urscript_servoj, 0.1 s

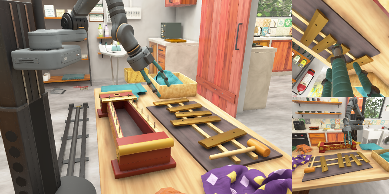R joints -56 89 45 116 86 31 -58, 581 7 145, 51 21 -84, -80 -25 -55, 67. Torso joints 846. Base. Camera 655 -974 440, -13 94 -32, 99 14 0
servoj([-0.9687, 1.5461, 0.7887, 2.0264, 1.4935, 0.5438, -1.0128])
rq_move(122)
set_torso([0.846])
set_base([0.000, 0.000, 0.0000])

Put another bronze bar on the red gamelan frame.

servoj([-0.9194, 1.3984, 0.8970, 1.8684, 1.5539, 0.4887, -0.9203])
set_base([0.000, 0.000, -0.0002])
